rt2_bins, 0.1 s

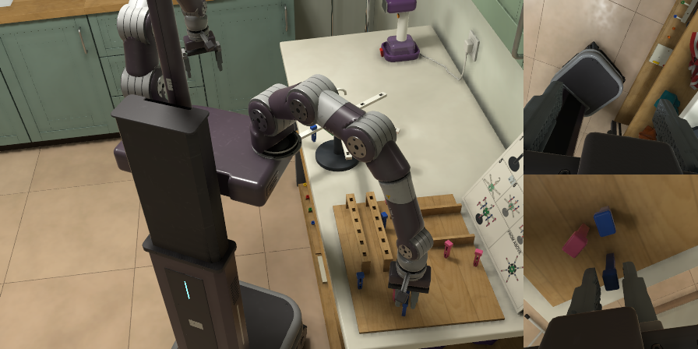R -100 -590 71, 1 0 -100, 19 -98 0, 26. L 411 219 274, 0 0 -100, 64 -77 0, 94. Base. Camera -1031 -707 1363, 65 34 -68, 40 -91 -7

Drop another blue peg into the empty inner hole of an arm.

0 128 128 128 128 129 128 255 128 128 128 128 128 128 0 128 128 128
